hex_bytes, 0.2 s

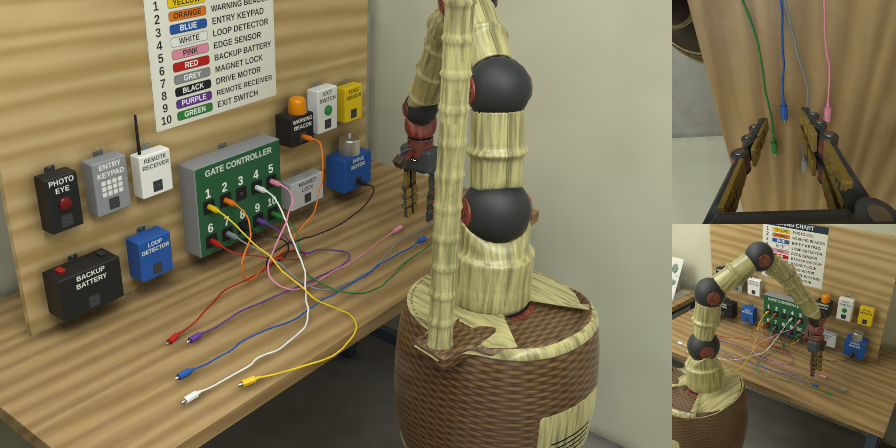R 213 878 1912, 5 100 6, -75 0 66, 44. Base. Camera 1733, 0 43 90, 100 0 0

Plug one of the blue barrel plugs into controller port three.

81880B95B800800800D2B800800800
